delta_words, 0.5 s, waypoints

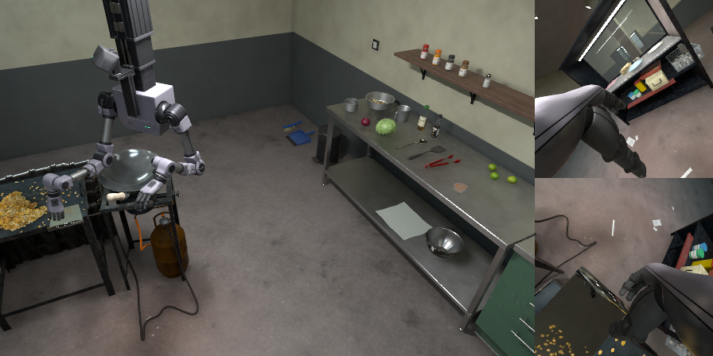R -1165 1481 1666, -39 85 36, 36 50 -79, 47, tips 15 15 124, 23 78 126, 5 78 125, -14 78 122, -35 78 110. L -602 1294 1515, -13 94 -32, 59 33 73, 93, tips 15 8 124, 25 -101 126, 5 -101 125, -16 -101 122, -39 -98 105. Base. Camera 1595, 0 59 80, 100 -1 0

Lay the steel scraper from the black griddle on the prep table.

R right 2 down 105 away 2 tipaway 0 close 4t500502500i500497500m500499500r500498500l500498500 L right 0 close 1t500499500i500500500m500500500r500500500l500500500 B500500500
